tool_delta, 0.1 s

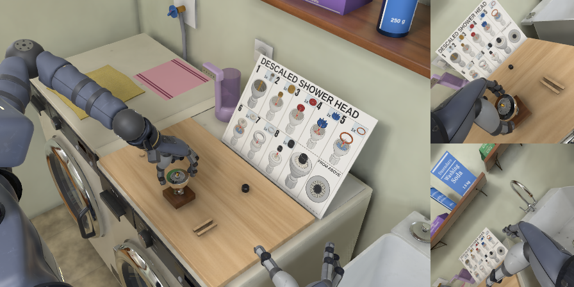R 133 615 454, -8 10 99, 100 7 7, 96, tips 15 -12 123, 21 106 124, 4 106 125, -13 107 122, -28 104 102. L -98 827 850, 0 100 0, -88 -1 -47, 65, tips 15 -7 124, 24 -87 126, 6 -87 125, -10 -40 66, -22 -40 59. Camera 930, 0 64 76, 100 0 0

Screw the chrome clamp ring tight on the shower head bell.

R500500500 L500499500500500449501t500500500i499500500m500500500r500500500l500500500
